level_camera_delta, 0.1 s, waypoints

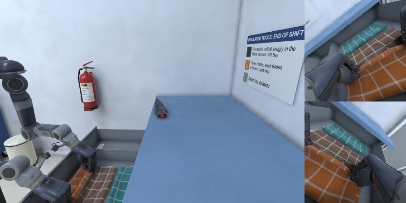R -368 571 500, 11 99 8, 99 -10 -11, 0, tips 15 36 124, 21 49 125, 4 50 126, -13 47 122, -28 49 110. L -349 571 694, 9 99 -11, -99 10 10, 0, tips 15 -39 125, 22 -53 126, 4 -52 126, -13 -47 122, -28 -49 110. Base. Camera 1282, -1 30 95, 100 4 0

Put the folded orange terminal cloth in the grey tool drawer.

R505503500500500499500t501517494i499491497m500495498r500501500l500500500 L506503500500500501500t502482493i499510496m500505498r500500500l500500500 B500499500
